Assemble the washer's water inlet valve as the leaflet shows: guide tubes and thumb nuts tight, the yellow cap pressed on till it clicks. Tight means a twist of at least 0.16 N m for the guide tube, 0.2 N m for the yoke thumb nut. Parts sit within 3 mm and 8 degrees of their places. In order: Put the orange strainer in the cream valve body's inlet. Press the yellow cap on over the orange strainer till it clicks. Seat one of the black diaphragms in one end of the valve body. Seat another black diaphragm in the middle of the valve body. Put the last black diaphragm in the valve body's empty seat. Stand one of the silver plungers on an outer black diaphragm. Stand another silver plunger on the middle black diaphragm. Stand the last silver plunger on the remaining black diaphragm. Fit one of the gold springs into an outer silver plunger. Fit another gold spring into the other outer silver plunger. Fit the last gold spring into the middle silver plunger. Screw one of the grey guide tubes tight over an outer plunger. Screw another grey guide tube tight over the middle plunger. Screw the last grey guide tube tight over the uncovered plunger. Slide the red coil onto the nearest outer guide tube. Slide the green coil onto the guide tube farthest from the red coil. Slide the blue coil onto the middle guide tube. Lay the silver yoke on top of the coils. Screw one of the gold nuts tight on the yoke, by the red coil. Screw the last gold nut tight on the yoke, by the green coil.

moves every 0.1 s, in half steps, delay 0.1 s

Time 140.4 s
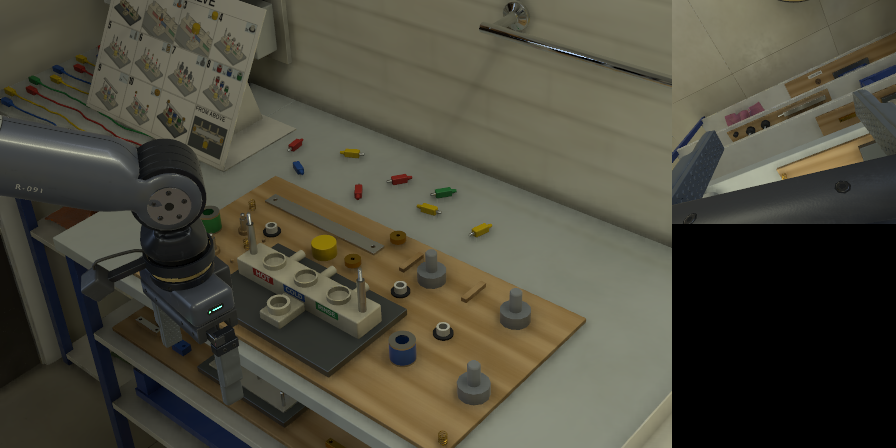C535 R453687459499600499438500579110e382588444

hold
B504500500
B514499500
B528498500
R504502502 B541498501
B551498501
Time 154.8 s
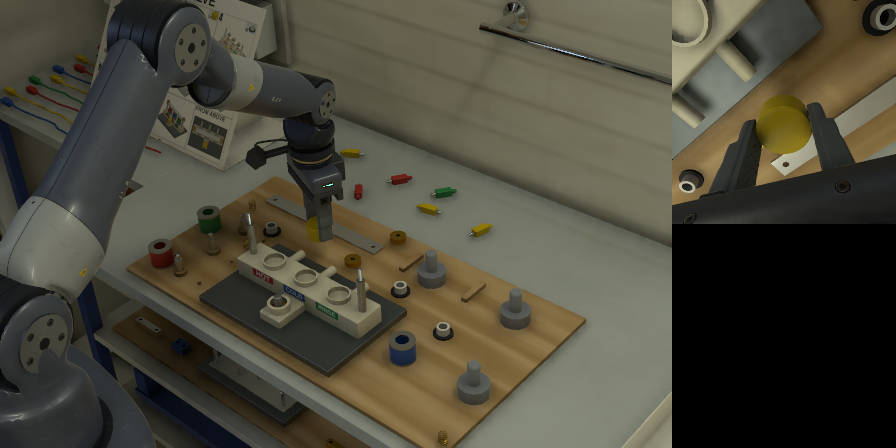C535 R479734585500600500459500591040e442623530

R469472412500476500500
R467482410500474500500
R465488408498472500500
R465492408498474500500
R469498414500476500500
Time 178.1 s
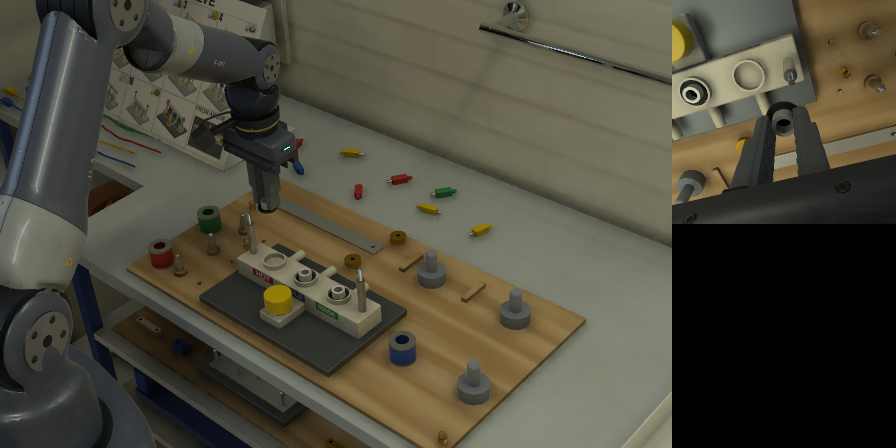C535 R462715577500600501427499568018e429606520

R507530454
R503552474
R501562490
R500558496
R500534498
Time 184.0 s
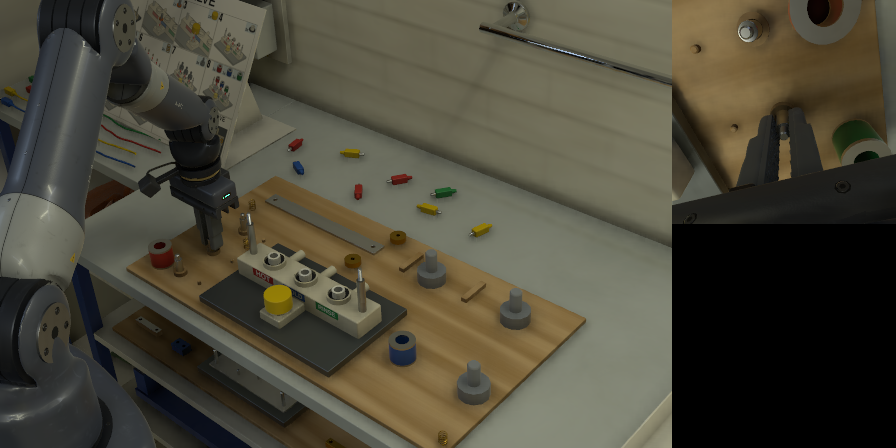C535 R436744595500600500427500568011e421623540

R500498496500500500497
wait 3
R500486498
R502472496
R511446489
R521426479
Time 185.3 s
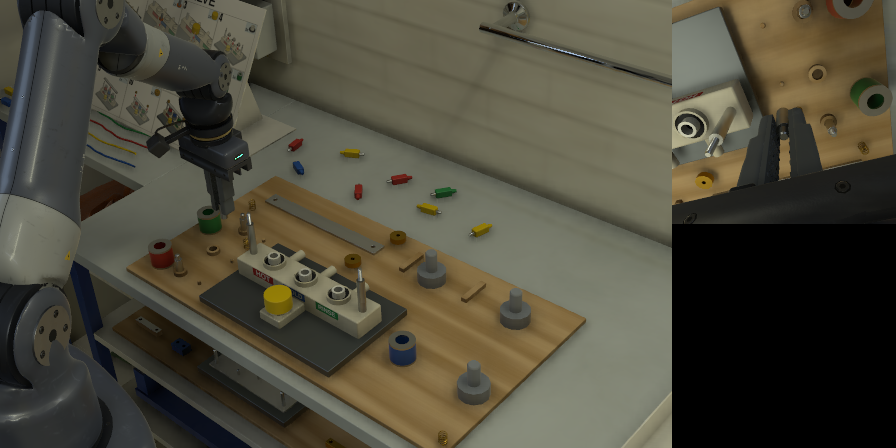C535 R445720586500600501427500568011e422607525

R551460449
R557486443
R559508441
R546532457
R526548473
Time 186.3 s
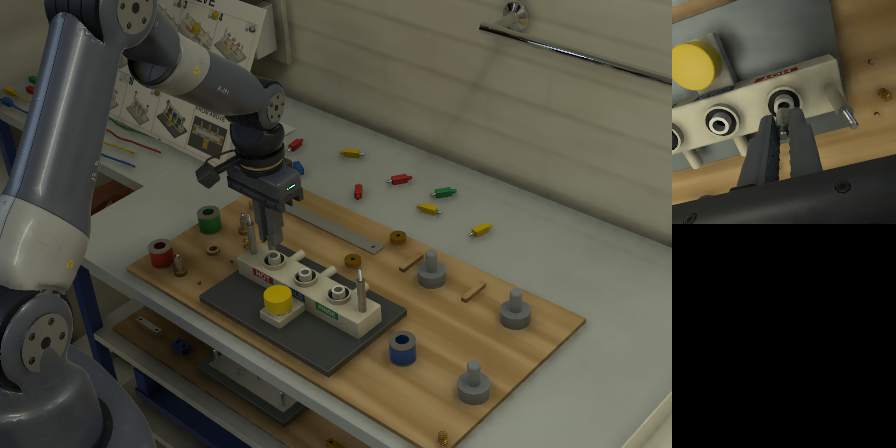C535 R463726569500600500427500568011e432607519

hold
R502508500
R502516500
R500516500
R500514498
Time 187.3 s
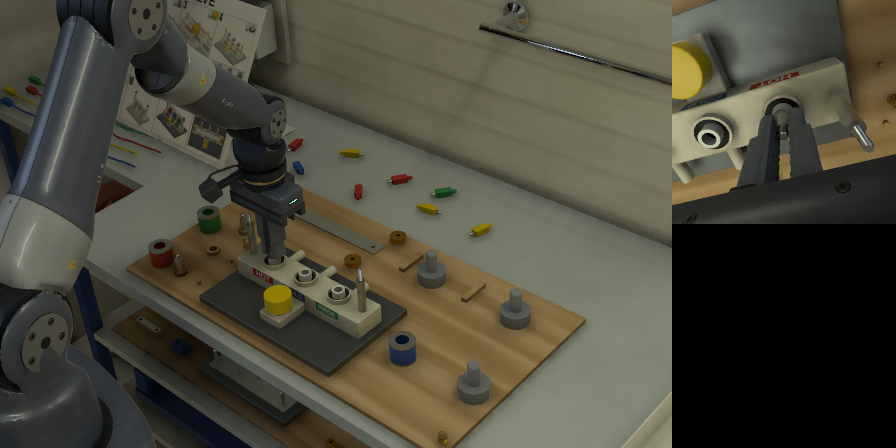C535 R463731569500600500427500568011e434610522

R500500498500500500509
hold
hold
hold
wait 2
R500476498
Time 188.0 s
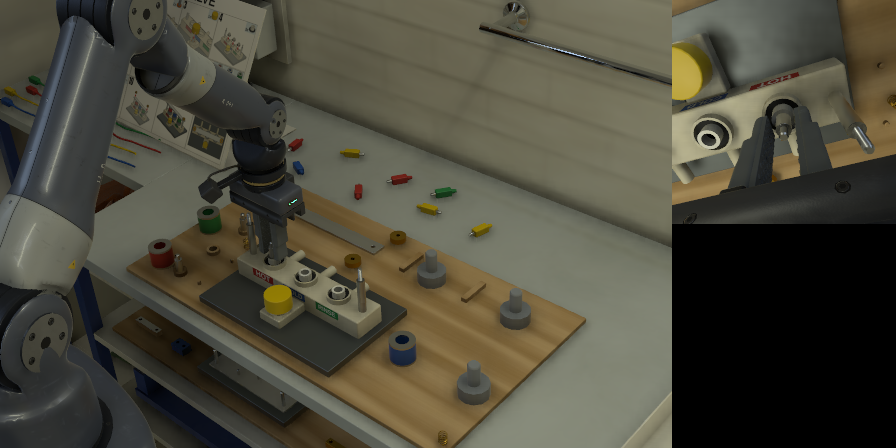C535 R463732569500600500427500568020e434610522

R500452498
R498432498
R498426504
R491440520
R482464539500500500512
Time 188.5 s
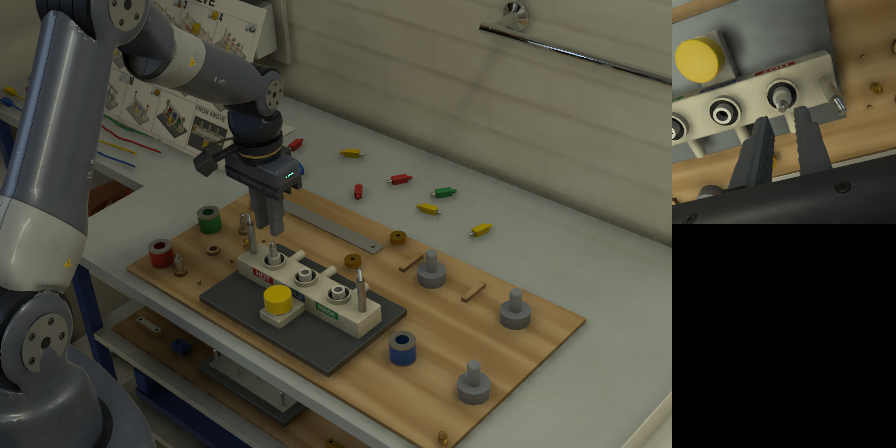C535 R463719570500600500427500568020e430604516

R474494563
R468518580
R465538586
R465548582
R468552580
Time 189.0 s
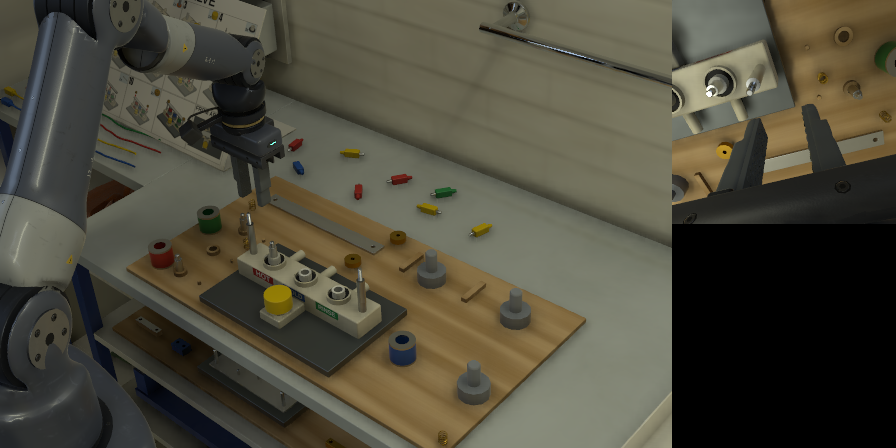C535 R455719588500600500427500568032e427610526

R470552576
R475552561
R482546541
R491526520
hold
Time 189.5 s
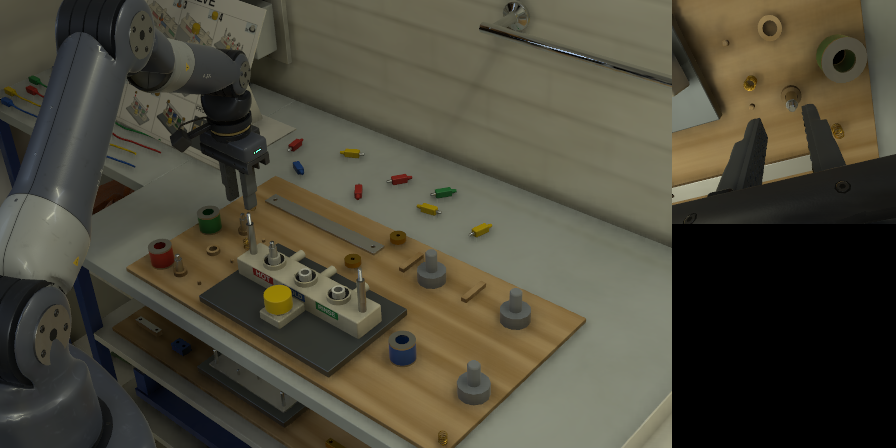C535 R448733606500600500427501568032e426626541

R500498498
hold
R500502498500500500491
R500514496
R500528496
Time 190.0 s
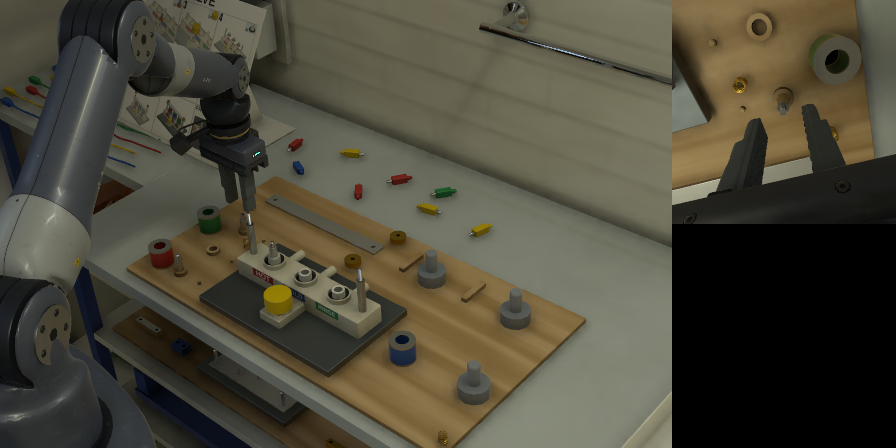C535 R448734607500600500427500568030e426627541

R500536498
R500536500
R500526498
R500514498
R500506498
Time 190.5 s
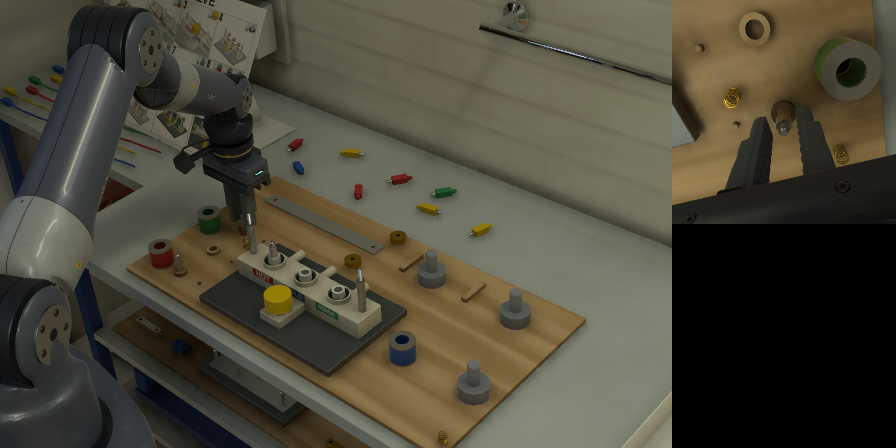C535 R448743607500600500427500568023e427632544

hold
hold
R500498498500500500486
hold
hold
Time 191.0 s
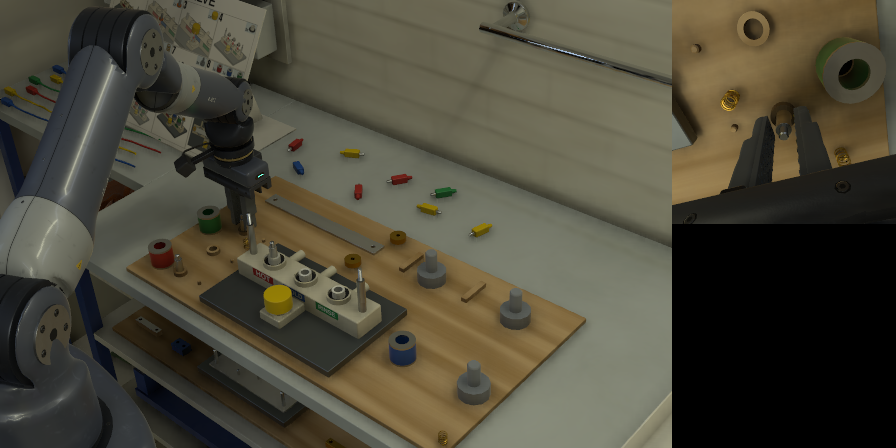C535 R448744607500600500427500568015e427633545

hold
hold
R498498498502500500497
hold
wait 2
R500486498
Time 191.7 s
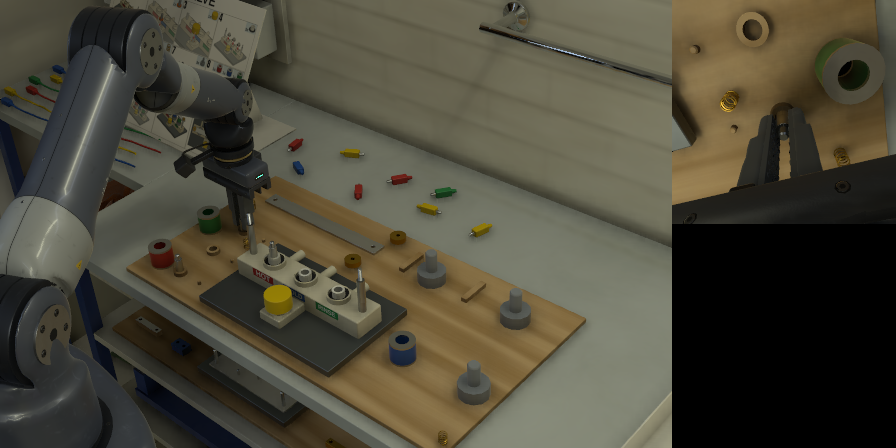C535 R448744607500600501427500568011e427633544

R502472494
R509456480
R518446463
R531444442
R540450426
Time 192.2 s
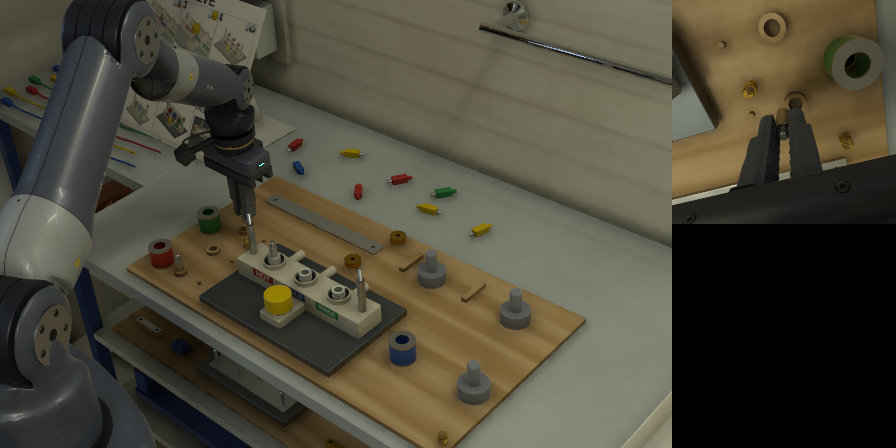C535 R450736603500600501427500568011e427626540

R545452416
R545454416
R547452416498500500500
R545456418
R538468428
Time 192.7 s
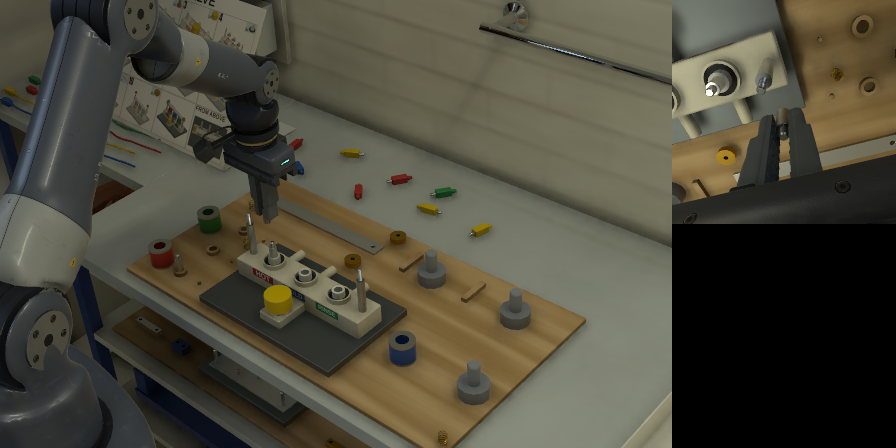C535 R462723582500600501427500568011e431610524

R531482438
R533502438
R538520432
R533532438
R523534455
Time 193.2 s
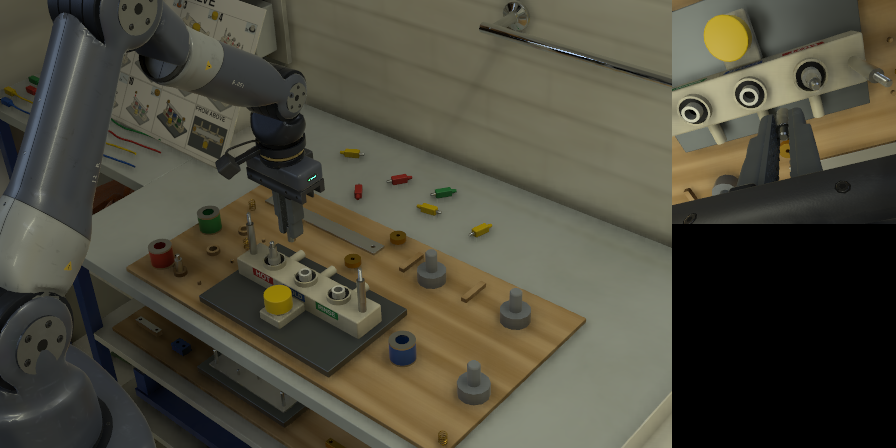C535 R472721564500600500427500568011e435605514

R511522477
R503508490
hold
hold
R500506500
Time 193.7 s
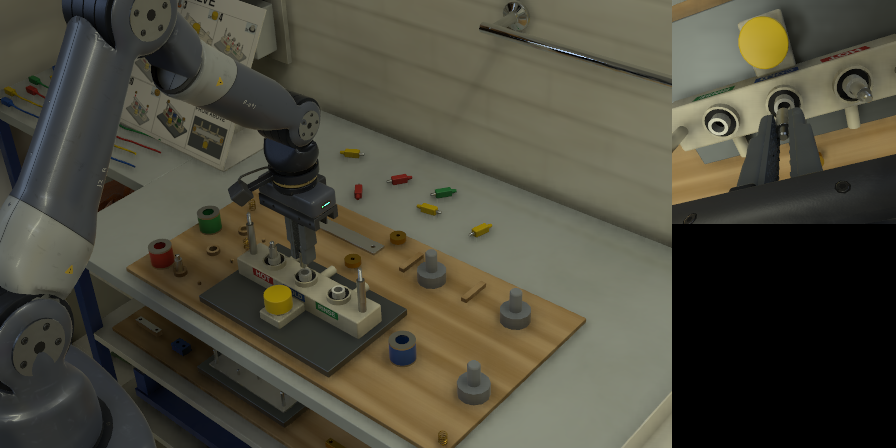C535 R475726558500600500427500568011e438606513

R500516500
R500518500
R500514498
R498514498
R498516498
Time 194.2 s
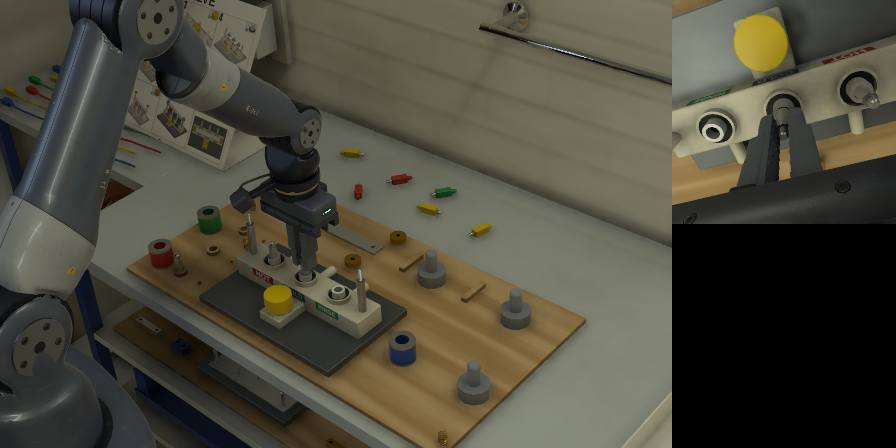C535 R475729558500600500427500568011e440608515

R500510498
hold
hold
R500500498500500500509
hold
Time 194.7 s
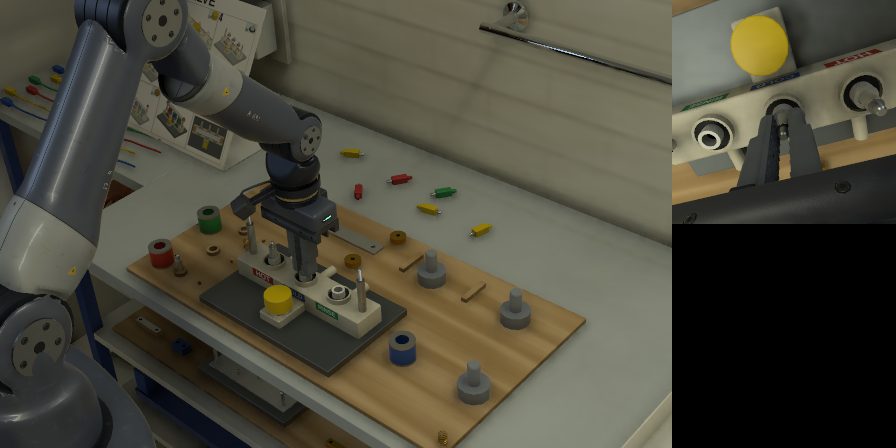C535 R475732558500600500427500568011e440609516

hold
hold
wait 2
R500476498
R498454500500498500500
R484450505500492500500
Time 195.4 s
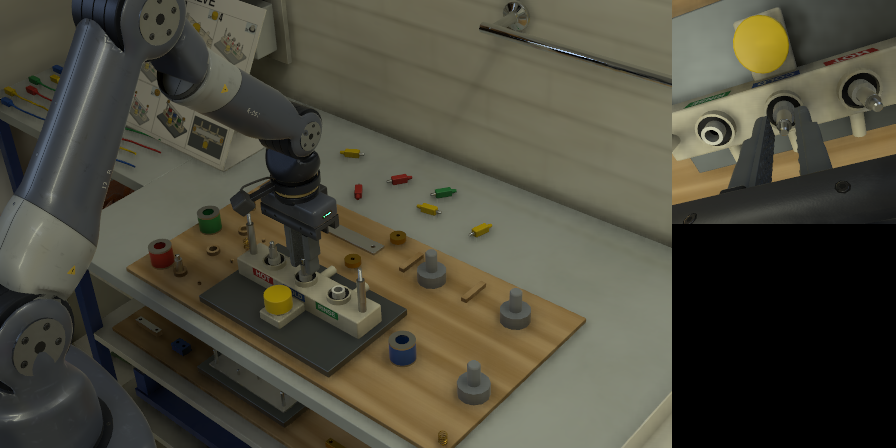C535 R475729558500600500427500568020e440608515

R463460514500482500500
R436476529500466500500
R414490539500454500512
R403500543500448500500
R401508543502448500500
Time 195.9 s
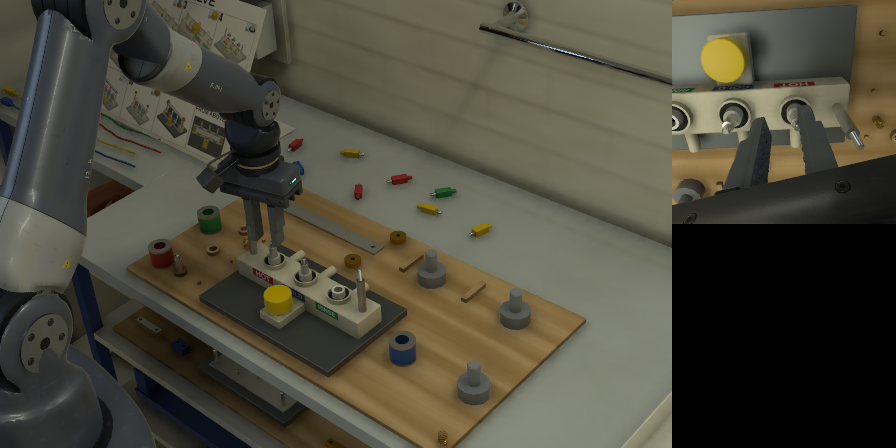C535 R459722565500600500410500544029e430603514

R403518543500450500500
R406526541500450500500
R408530541502450502500
R410532539500450502500
R428534532500460500500
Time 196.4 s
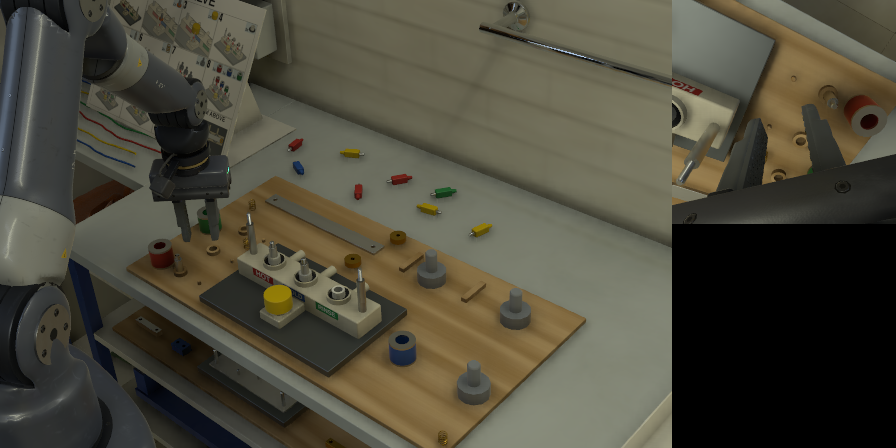C535 R433728577500600500400500497032e419605523

R451536521502474500500
R475522509502488502500
hold
hold
R500498498500500500500
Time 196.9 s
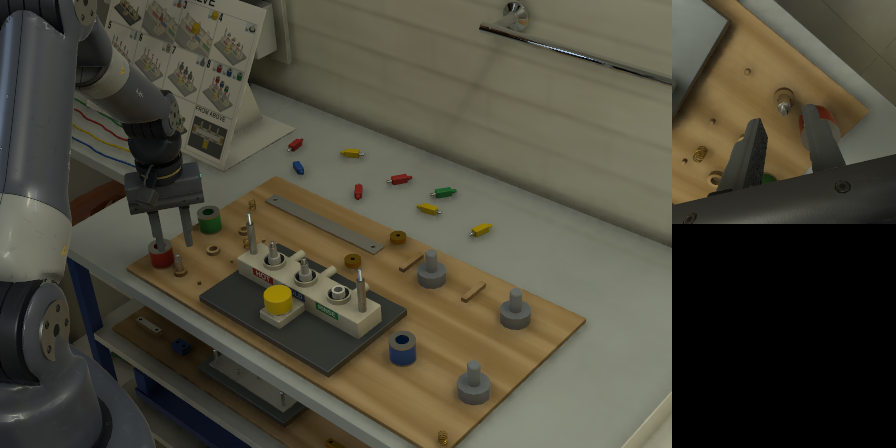C535 R424734581500600500402500480032e414610530

R500502498500500500491
R500516498
R500530498
R500536500
R500534500
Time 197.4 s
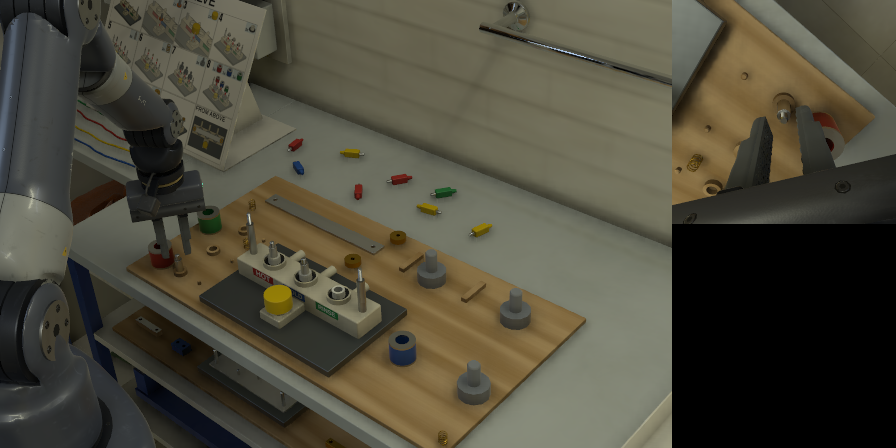C535 R424739582500600500402500480023e414612532

R500526498
R500516498
R500506498
hold
hold
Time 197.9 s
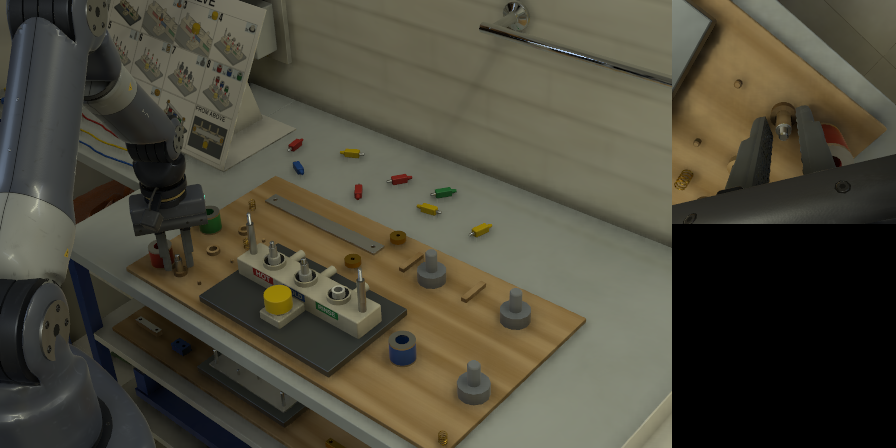C535 R424744582500600500402500480023e415616535

R500498498500500500486
hold
hold
hold
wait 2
R500488498500500500497
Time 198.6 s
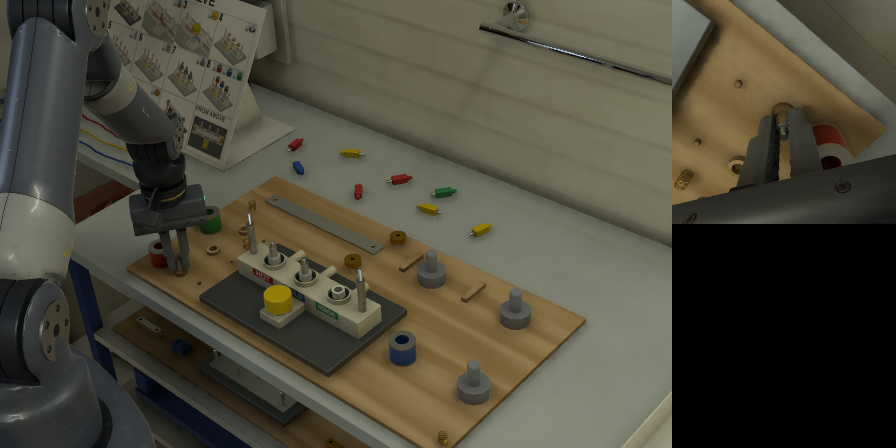C535 R424744582500600500402500480011e415616535

R502472496
R515454491500506500500
R529444484500514500500
R552450469500522500500
R575458456500532500500
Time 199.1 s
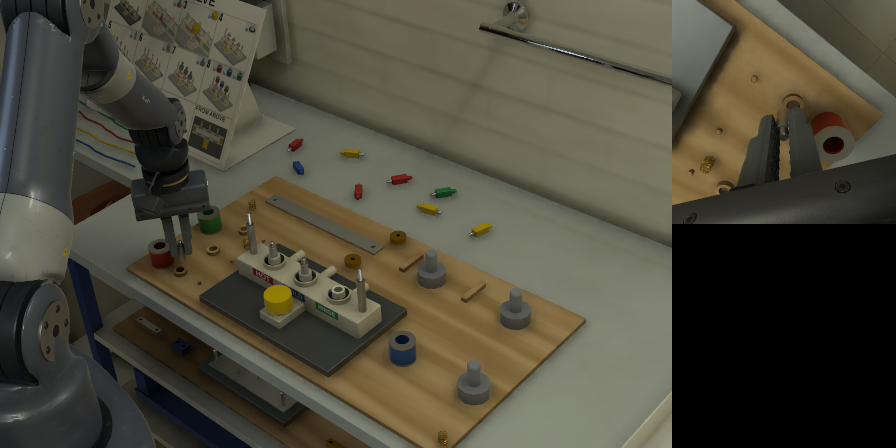C535 R426737581500600500401500483011e416610530

R585464451500536500500
R587468451500538500500
R585470453500536498500
R585468451500536498500
R583468451500536500500
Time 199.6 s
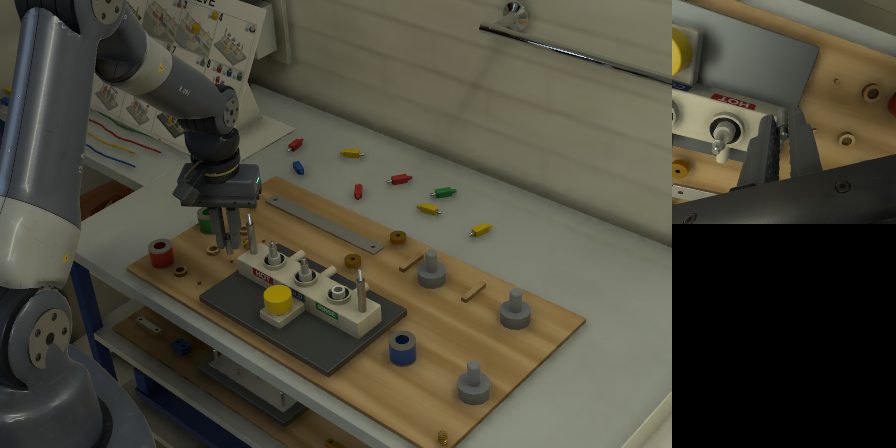C535 R447727569500600500401499514011e425603518

R585468451500538500500
R583472453498536500500
R583480453498536500500
R581500454500534498500
R577518454500532498500
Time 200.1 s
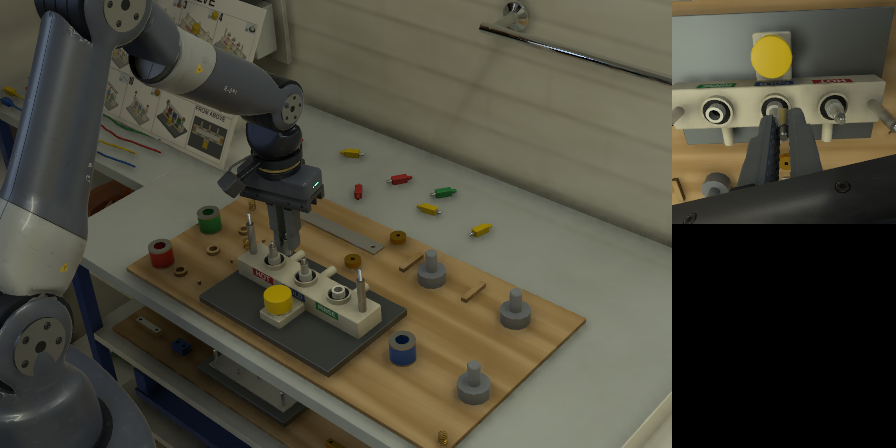C535 R470719556499600500412500547011e434601508

R562532463500528500500
R546538472500520500500
R525524485500510498500
hold
R498498498
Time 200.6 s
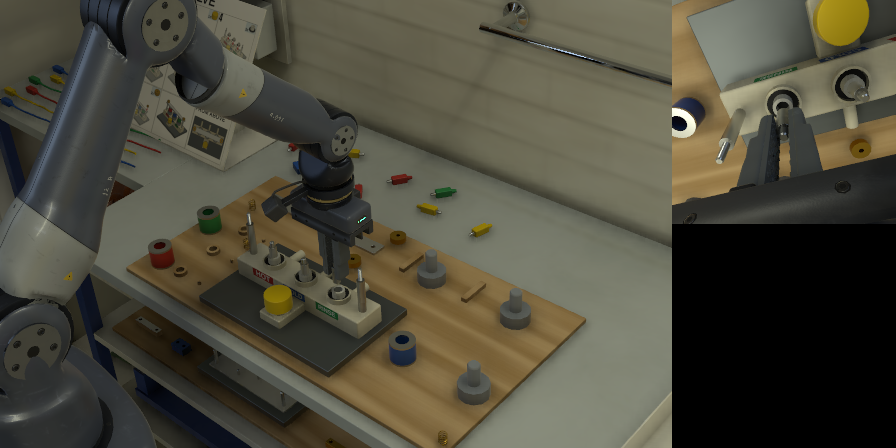C535 R487726547500600500427500568011e444606507

hold
R498500498
R500508500
R500518500
R500518498
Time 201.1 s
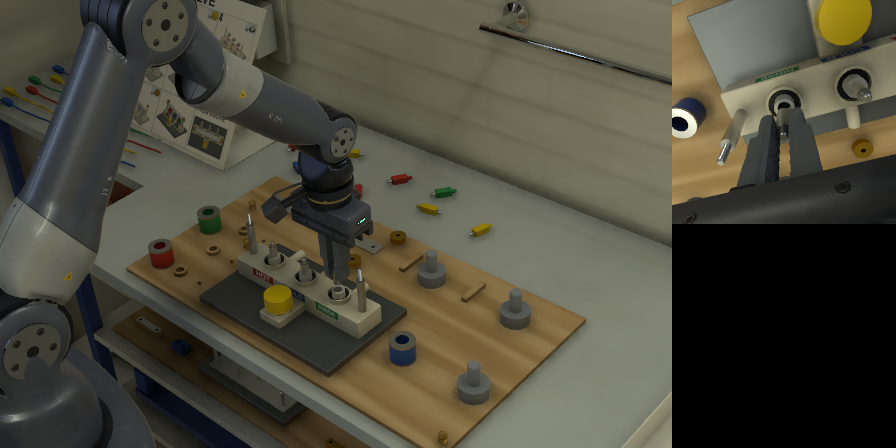C535 R487726547500600500427500568011e444606508

R498514498
R498514498
R498516500
hold
R500502498
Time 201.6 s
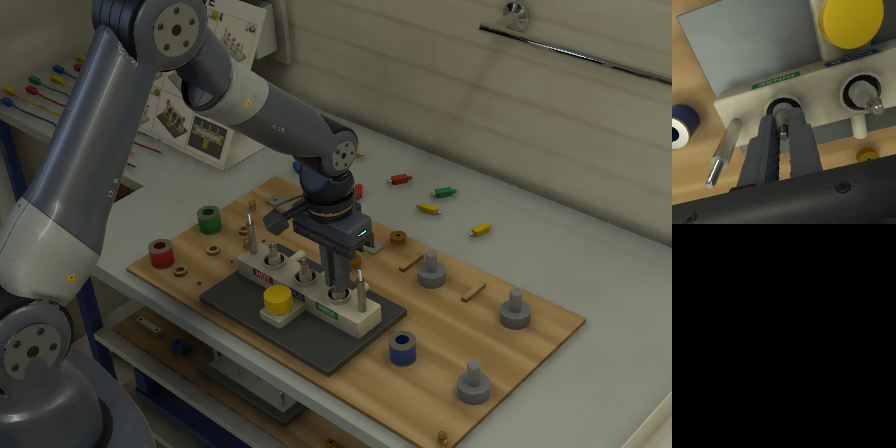C535 R487731547500600500427500568011e446609510

hold
hold
R500500498500500500509
hold
hold
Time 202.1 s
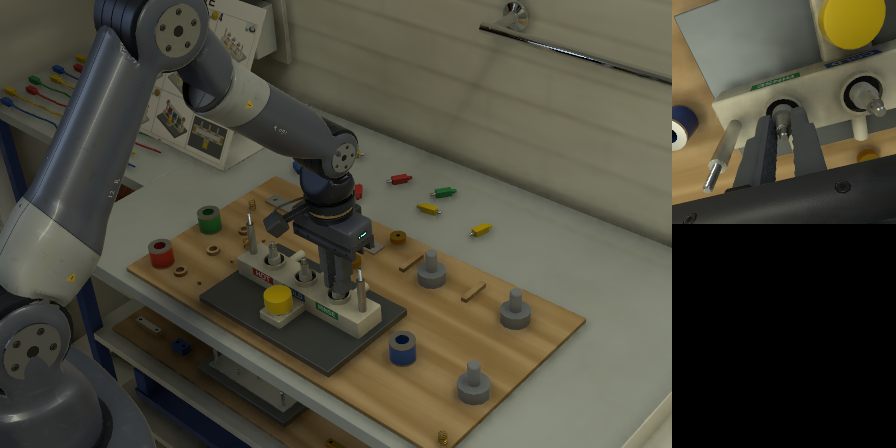C535 R487732547500600500427500568019e447609510

hold
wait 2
R500476498
R500452498
R500434498
R502426492
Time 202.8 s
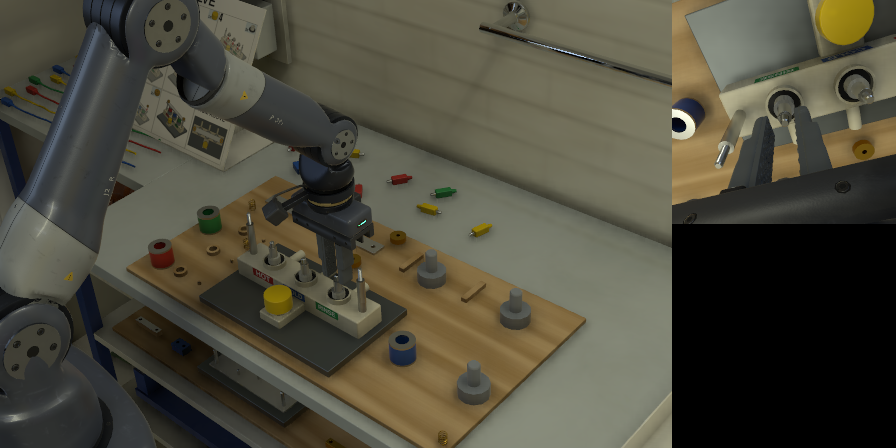C535 R487727547500600500427500568020e445606508

R514438473
R525462449500500500512
R536486426
R545504408
R547522406
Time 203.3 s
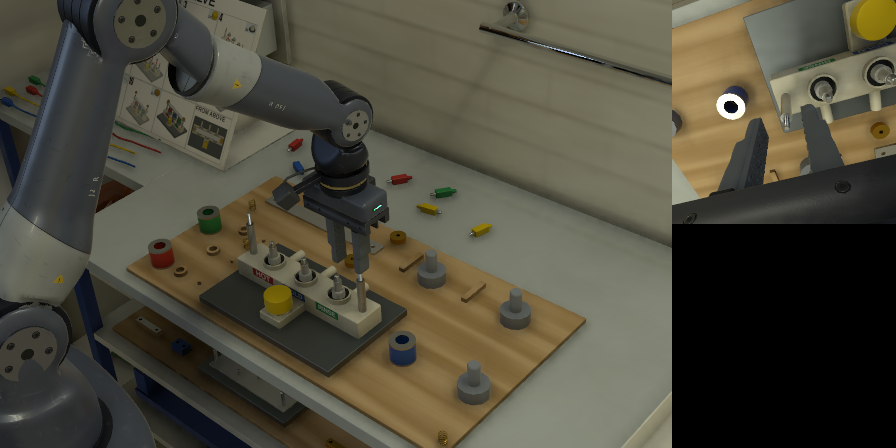C535 R494714534500600501427500568032e441600498

R547534406
R545540408
R545544408498500500500
R545544410
R545544410
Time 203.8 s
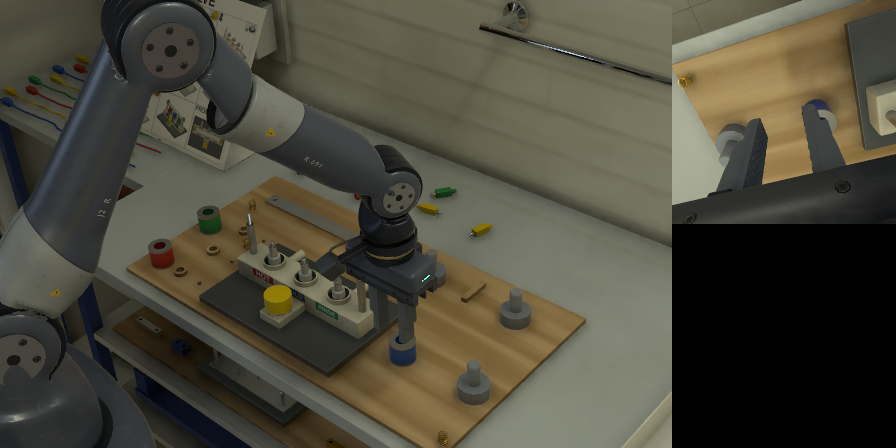C535 R507725509499600500427499568032e452603489

R543542410
R543544412
R534544430
R525544449
R511526475
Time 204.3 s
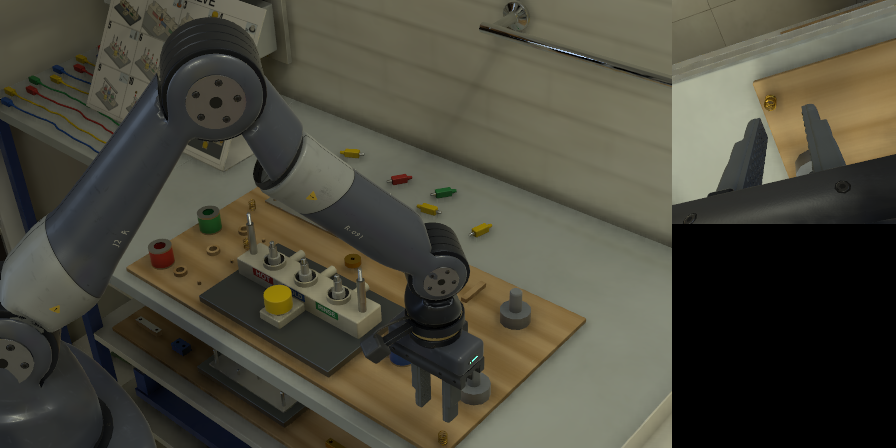C535 R518737487499600501427499568032e465612479

R502508492
hold
hold
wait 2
R498498502
hold
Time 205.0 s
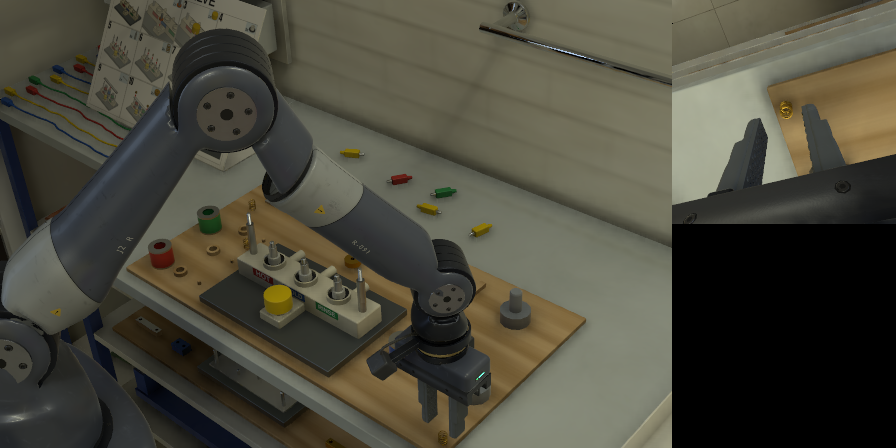C535 R519739485500600500427500568032e468614478

hold
hold
R498520502500500500491
R498538502
R498534502
R498518500
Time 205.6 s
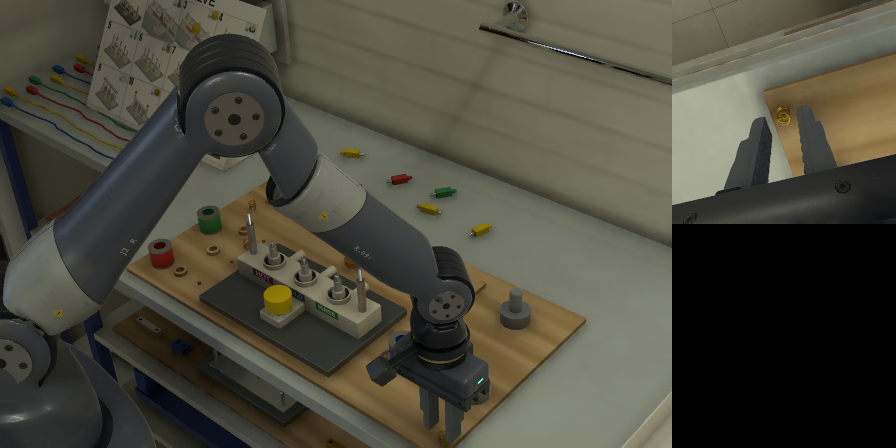C535 R519744486500600500427500568023e470617478

hold
hold
R498498498500500498486
hold
R500500500500500500500
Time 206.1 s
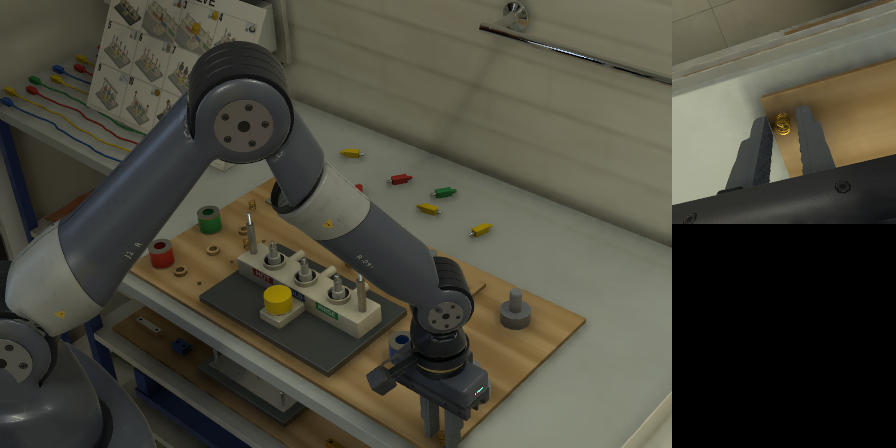C535 R519746486500600500427500568019e471618478

R500500500
hold
hold
hold
R498488500
R496474504
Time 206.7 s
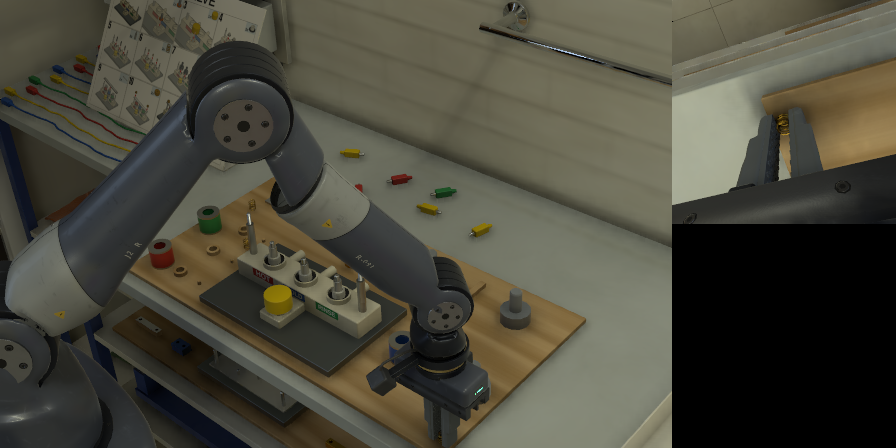C535 R519746486500600500427500568011e471618478

R489456517
R482444537
R469442560
R460448576
R455452584
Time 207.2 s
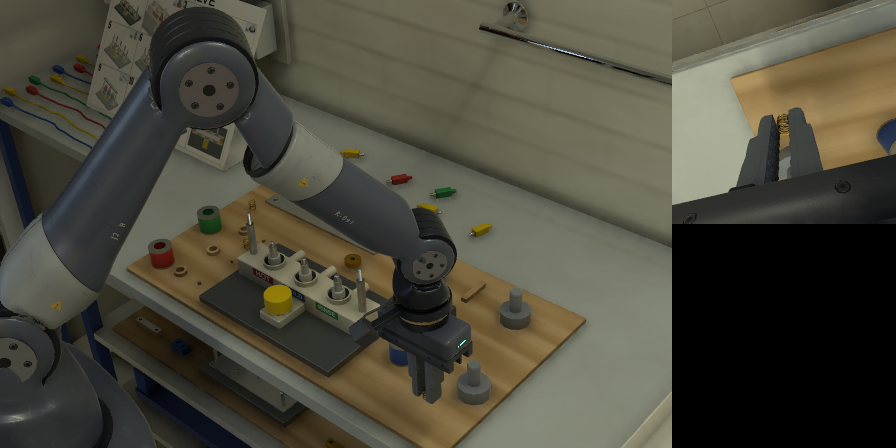C535 R513733496500600500427500568011e463610482

R455454584
R455452584
R457452582
R455454584502500502500
R455454584
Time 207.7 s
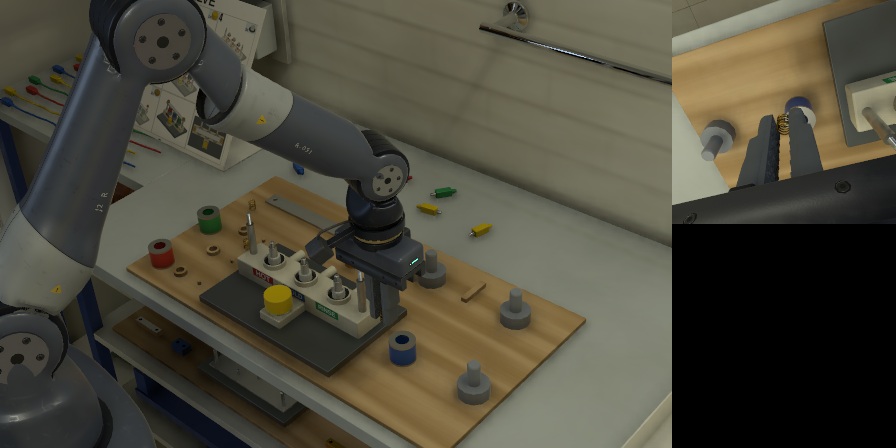C535 R501720519501600500427501568011e449602492

R458458580
R462466574
R462488574
R460512572
R471532554
